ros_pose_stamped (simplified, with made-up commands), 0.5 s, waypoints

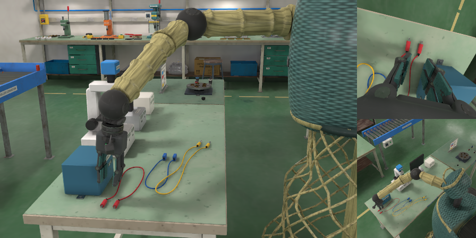R 717 397 85, 13 -1 -99, 99 3 13, 36. Base. Camera 264 1351 598, 23 -92 -31, -97 -24 -1
pose: {position: {x: 0.7174, y: 0.3968, z: 0.0850}, orientation: {x: 0.696, y: 0.715, z: 0.041, w: 0.050}}
gripper: {position: 0.0358}
base: {forward: 0.0000, left: 0.0000, turn_left: 0.000}

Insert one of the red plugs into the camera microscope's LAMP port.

pose: {position: {x: 0.7223, y: 0.4045, z: 0.0184}, orientation: {x: 0.804, y: 0.594, z: -0.015, w: 0.011}}
base: {forward: 0.0001, left: 0.0000, turn_left: 0.000}
